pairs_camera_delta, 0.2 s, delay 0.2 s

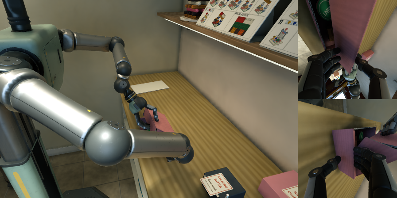R 77 233 912, -20 16 97, -16 -98 13, 32, tips 0 -26 145, 23 24 147, 0 24 147, -23 24 146. L 14 116 943, 62 77 14, 79 -61 -11, 35, tips 0 28 145, 23 -26 147, 0 -25 146, -23 -25 147. Base. Camera 730, 0 -86 -50

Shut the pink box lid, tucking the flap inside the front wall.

R: position x=-2 y=+10 z=+6 rotation rx=-1.5 ry=+0.0 rz=+0.1 grip=-15 thumb thumb_x=+0 thumb_y=-1 thumb_z=+0 index index_x=+0 index_y=-8 index_z=-2 middle middle_x=+0 middle_y=-7 middle_z=-1 ring ring_x=+0 ring_y=-6 ring_z=+0 | L: position x=-11 y=+32 z=+16 rotation rx=+1.5 ry=+2.6 rz=-4.5 grip=-2 thumb thumb_x=+0 thumb_y=-2 thumb_z=+0 index index_x=+0 index_y=+2 index_z=+0 middle middle_x=+0 middle_y=+0 middle_z=+0 ring ring_x=+0 ring_y=+0 ring_z=+0 | base forward=+0 left=+0 turn_left=+0.0
